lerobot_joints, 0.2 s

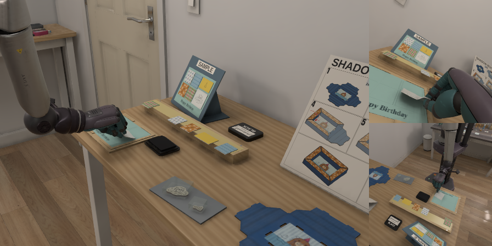R joints -36 49 9 120 27 -64 -3, 496 316 38, 51 26 -82, 82 15 56, 0, tips 16 40 124, 17 52 125, 6 45 63, -10 43 55, -22 42 51. Torso joints 662. Base. Camera 421 -691 533, 22 88 -43, 97 -26 -2
{"j1.pos": -36.0, "j2.pos": 49.4, "j3.pos": 8.6, "j4.pos": 119.7, "j5.pos": 27.4, "j6.pos": -64.1, "j7.pos": -3.3, "grip.pos": 0, "thumb_x.pos": 15.7, "thumb_y.pos": 40.0, "thumb_z.pos": 124.1, "index_x.pos": 16.6, "index_y.pos": 51.9, "index_z.pos": 125.4, "middle_x.pos": 6.4, "middle_y.pos": 44.7, "middle_z.pos": 63.2, "ring_x.pos": -10.4, "ring_y.pos": 43.4, "ring_z.pos": 55.5, "little_x.pos": -22.1, "little_y.pos": 42.1, "little_z.pos": 50.5, "t1.pos": 661.9, "forward.pos": 0.0, "left.pos": 0.0, "turn_left.pos": 0.0}

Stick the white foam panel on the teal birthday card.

{"j1.pos": -35.8, "j2.pos": 48.9, "j3.pos": 8.8, "j4.pos": 119.3, "j5.pos": 28.1, "j6.pos": -61.5, "j7.pos": -4.2, "grip.pos": 0, "thumb_x.pos": 19.8, "thumb_y.pos": 48.5, "thumb_z.pos": 121.2, "index_x.pos": 18.1, "index_y.pos": 43.6, "index_z.pos": 122.3, "middle_x.pos": 6.4, "middle_y.pos": 44.7, "middle_z.pos": 63.1, "ring_x.pos": -10.6, "ring_y.pos": 43.7, "ring_z.pos": 55.3, "little_x.pos": -21.7, "little_y.pos": 42.1, "little_z.pos": 50.5, "t1.pos": 661.9, "forward.pos": -0.1, "left.pos": -0.1, "turn_left.pos": 0.0}
